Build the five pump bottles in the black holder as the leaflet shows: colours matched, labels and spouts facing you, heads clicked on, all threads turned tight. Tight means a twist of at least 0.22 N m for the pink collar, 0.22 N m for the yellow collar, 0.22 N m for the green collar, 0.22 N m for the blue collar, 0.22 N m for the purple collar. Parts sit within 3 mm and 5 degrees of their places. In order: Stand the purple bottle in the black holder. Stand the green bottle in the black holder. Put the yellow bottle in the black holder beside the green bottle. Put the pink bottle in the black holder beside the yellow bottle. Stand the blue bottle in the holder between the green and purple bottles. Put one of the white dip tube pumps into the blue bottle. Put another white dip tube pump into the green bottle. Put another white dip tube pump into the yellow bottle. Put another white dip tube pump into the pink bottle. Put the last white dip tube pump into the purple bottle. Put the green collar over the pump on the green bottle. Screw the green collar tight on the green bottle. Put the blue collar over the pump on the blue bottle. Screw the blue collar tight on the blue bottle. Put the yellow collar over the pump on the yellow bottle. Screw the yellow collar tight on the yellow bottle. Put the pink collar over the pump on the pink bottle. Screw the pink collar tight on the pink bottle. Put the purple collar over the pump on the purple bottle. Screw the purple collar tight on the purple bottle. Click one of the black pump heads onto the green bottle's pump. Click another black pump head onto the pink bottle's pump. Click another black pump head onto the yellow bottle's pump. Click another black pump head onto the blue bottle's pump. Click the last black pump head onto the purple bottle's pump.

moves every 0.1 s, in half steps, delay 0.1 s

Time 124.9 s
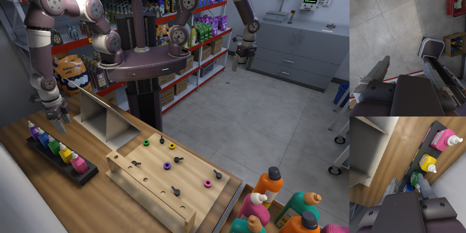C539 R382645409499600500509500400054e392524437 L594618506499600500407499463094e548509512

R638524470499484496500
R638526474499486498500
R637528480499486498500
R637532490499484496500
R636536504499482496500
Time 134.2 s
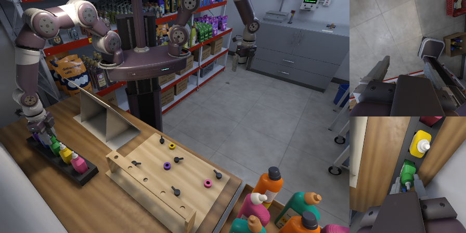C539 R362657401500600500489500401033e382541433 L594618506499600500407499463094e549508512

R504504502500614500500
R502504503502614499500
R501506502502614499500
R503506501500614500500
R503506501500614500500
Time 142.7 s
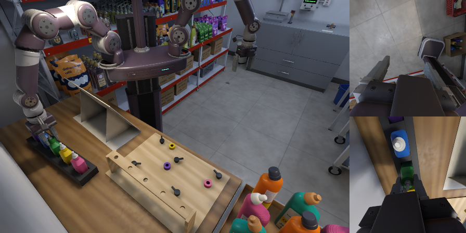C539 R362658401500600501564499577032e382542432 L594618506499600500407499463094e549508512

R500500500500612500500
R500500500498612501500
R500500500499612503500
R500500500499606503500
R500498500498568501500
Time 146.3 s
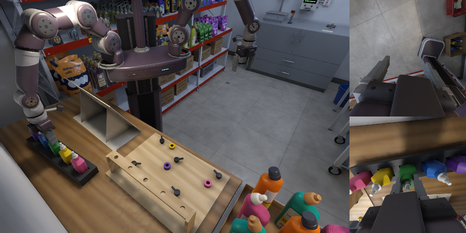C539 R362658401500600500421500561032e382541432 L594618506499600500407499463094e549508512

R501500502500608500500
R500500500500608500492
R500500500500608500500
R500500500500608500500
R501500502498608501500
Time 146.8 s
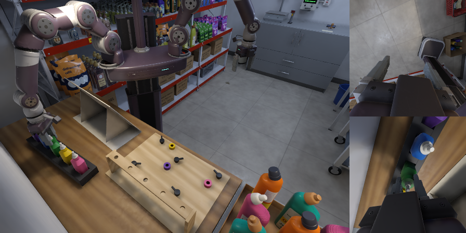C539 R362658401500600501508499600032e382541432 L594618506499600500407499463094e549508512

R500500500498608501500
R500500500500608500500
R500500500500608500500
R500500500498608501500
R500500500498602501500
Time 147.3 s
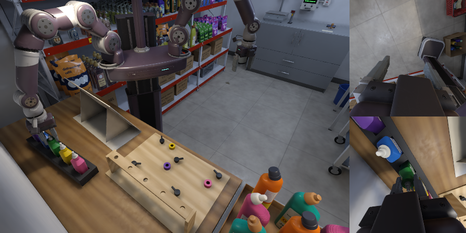C539 R362658401500600501588499548032e382541432 L594618506499600500407499463094e549508512

R500500500498576501500
R500500500498544501500
R500500500500520500500
hold
hold
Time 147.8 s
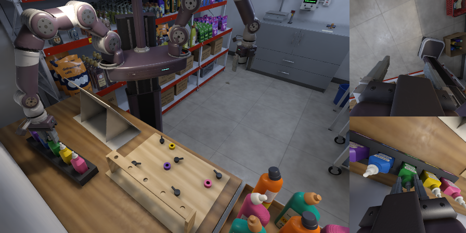C539 R362658401500600500600500501032e382541432 L594618506499600500407499463094e549508512

hold
R500500500497460499513
R500500500499420498500
R498500501500404500500
R498500501500404500500
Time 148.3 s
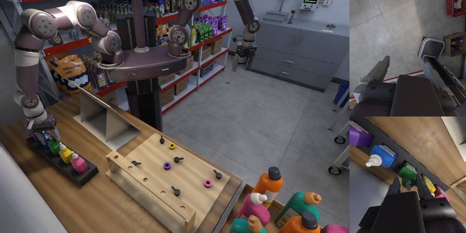C539 R362658401500600500593500537045e382541432 L594618506499600500407499463094e549508512

R501498502499404498500
R501498502499404498500
R499498503500404500500
R498498501500402500500
R500498500499402498500
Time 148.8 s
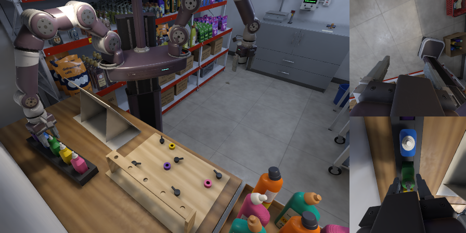C539 R362658401500600500530500595045e382541432 L594618506499600500407499463094e549508512

R500498500499410498500
R499498503500444500500
hold
R501500502500498500500
R500500500500500500500
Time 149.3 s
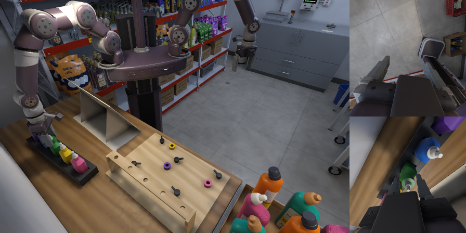C539 R362658401500600500478500598045e381541432 L594618506499600500407499463094e549508512

R500498500500508500482
R498498501500546500500
R499498503500588500500
R501500502498610501500
R501500502501614502500
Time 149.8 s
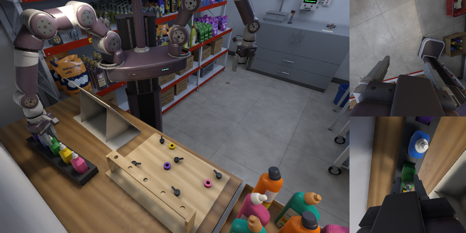C539 R362658401501600500521500598032e381541432 L594618506499600500407499463094e549508512

R500498500500614500492
R500498500500614500500
R500498500498614501500
R500498500498608501500
R500498500498580501500
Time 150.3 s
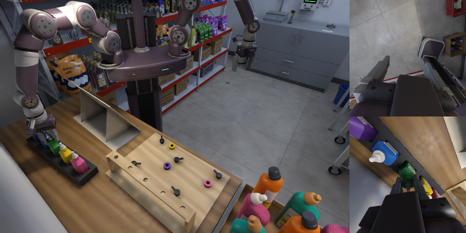C539 R362658401500600500595500531032e381541432 L594618506499600500407499463094e549508512

R500498500500546500500
R500498500500520500500
hold
hold
R500498500497452499513
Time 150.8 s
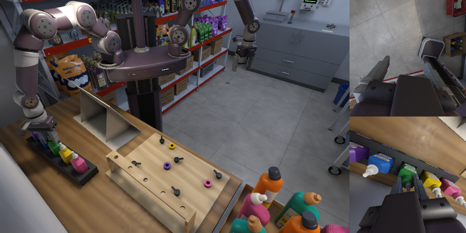C539 R362658401500600501600500501032e381541431 L594618506499600500407499463094e549508512

R500498500497404499500
R499500503499384498500
R499500503500384500500
R501498502500384500500
R501498502499384498500
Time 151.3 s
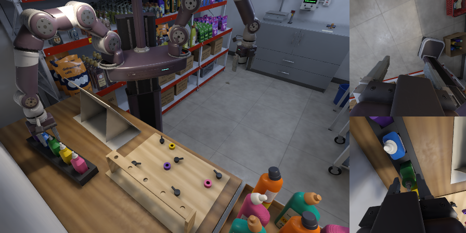C539 R362658401500600500563500577045e381541431 L594618506499600500407499463094e549508512

R499498503499384498500
R499500503500384500500
R501498502500384500500
R500498500500382500500
R498498501500382500500
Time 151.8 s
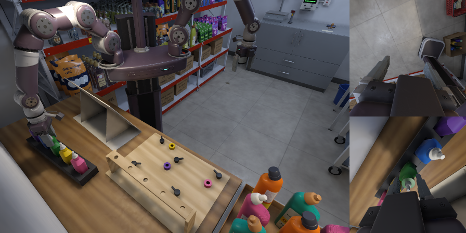C539 R362658401500600500463500593045e381541431 L594618506499600500407499463094e549508512

R499500503502384499500
R501500502502384499500
R500498500499392498500
R498498501499432498500
R499498503500474500500
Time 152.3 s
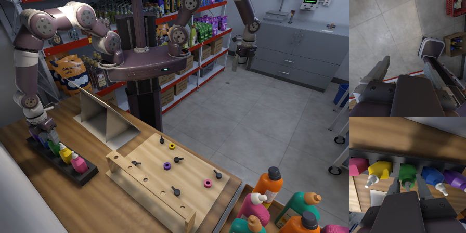C539 R362658401500600500402500517045e381541431 L594618506499600500407499463094e549508512

hold
hold
R501500502500548500482
R501500502500594500500
R498498501500612500500
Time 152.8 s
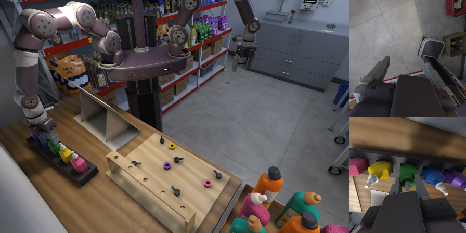C539 R362658401500600500406500534033e381541431 L594618506499600500407499463094e549508512

R498498501500612500500
R500498500501612502500
R501498502501612502500
R501498502498612501490
R499498503498614501500
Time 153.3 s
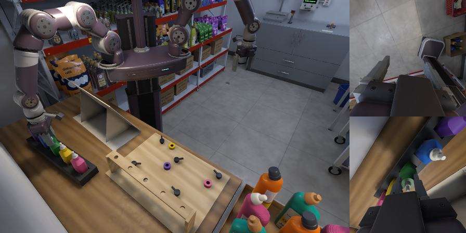C539 R362658401500600501481499598033e381541431 L594618506499600500407499463094e549508512

R500498500500614500500
R500498500500612500500
R500498500498612501500
R500498500498612501500
R500498500498612501500
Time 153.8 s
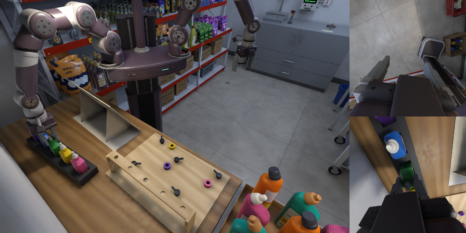C539 R362658401500600500575500566033e381541431 L594618506499600500407499463094e549508512

R500498500498606501500
R500498500498578501500
R500498500500546500500
R499498503500522500500
R499498503
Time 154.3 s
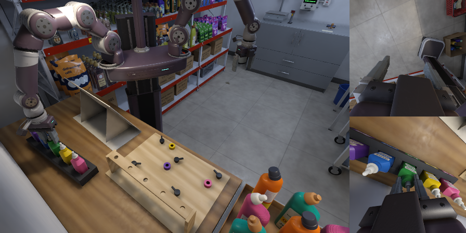C539 R362658401500600500600500503033e381541431 L594618506499600500407499463094e549508512

hold
hold
hold
R501498502500514500500
R501498502500526500500
R500498500500520500500
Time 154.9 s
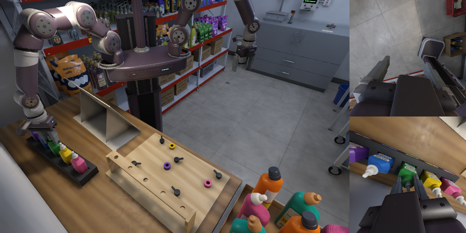C539 R362658401500600500600500498032e381541431 L594618506499600500407499463094e549508512

hold
hold
R499498503
R499498503500502500522
hold
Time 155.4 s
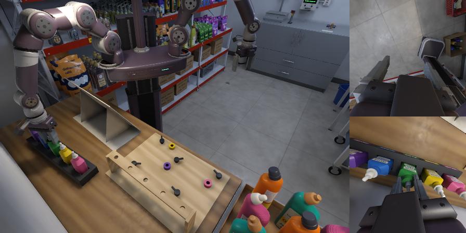C539 R362658401500600500599500490032e381541431 L594618506499600500407499463094e549508512

hold
hold
R501496502
R501486502
R500472500
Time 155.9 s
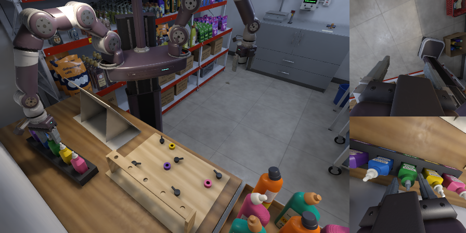C539 R362658401500600500599500489054e381541431 L594618506499600500407499463094e549508512

R498452501
R504438502500498500500
R522438497500486500500
R548448493500470500500
R586470485500446500500
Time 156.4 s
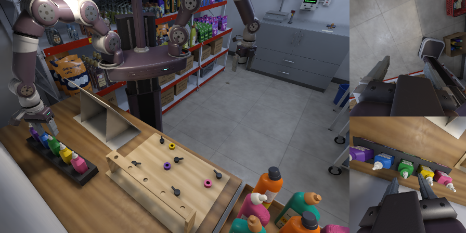C539 R365645401500600499600500496054e385531435 L594618506499600500407499463094e549508512

R617488478500424500500
R632500476500414500500
R637506475498410501500
R637512475498408504500
R635514476494408506500
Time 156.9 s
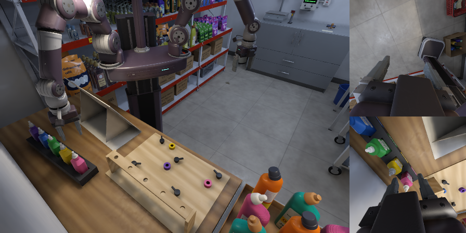C539 R397643395498600498578503562054e403526432 L594618506499600501407499463094e549508512

R634516479494406509500
R634520482493406512500
R634524482494406516500
R633526480493406522500
R631532481495404525500
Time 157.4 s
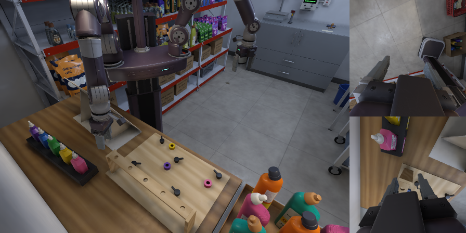C539 R432648390489599488504512599054e427530429 L595618506499600501407499463094e549508512

R627538479496406527500
R612550467497414528500
R594564453499424527500
R568578444500440522500
R545584442501456516500
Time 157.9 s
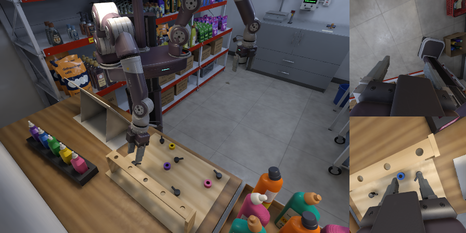C539 R462661381478594474432504573054e452546428 L595618506499600500407499463094e549508512

R521572460500474507500
R506554484498488501500
R501528497497496499500
hold
hold
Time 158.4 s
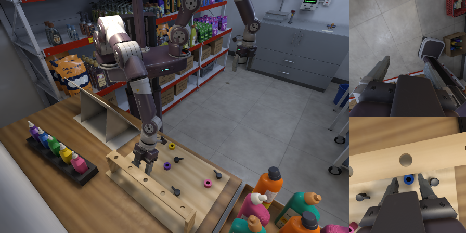C539 R466676374477593471421499561054e457564423 L595618506499600500407499463094e549508512

hold
hold
hold
hold
hold
hold
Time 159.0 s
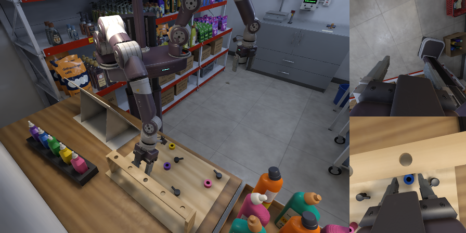C539 R466676374477593471421500561054e457565423 L595618506499600500407499463094e549508512

R498516504
R498534504
R498540504
R499532503
R498518501
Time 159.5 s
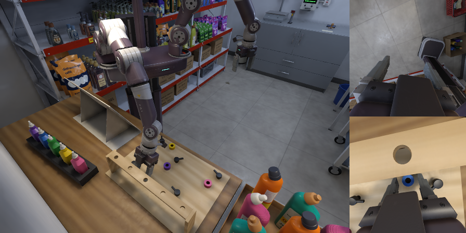C539 R466682375477593471421499561054e458570423 L595618506499600500407499463094e549508512

hold
R497498502
hold
hold
hold
R498500501500500500460
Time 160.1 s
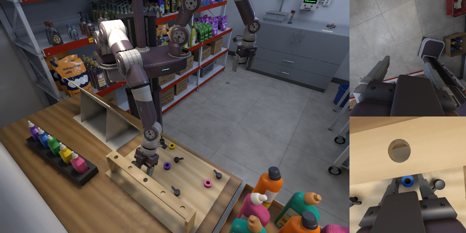C539 R466684375477593471421500561054e458572423 L595618506499600500407499463094e549508512

R498500501500500500460
R498498501500500500460
R497498502500500500490
R497484502500500500490
R495460503500500500490
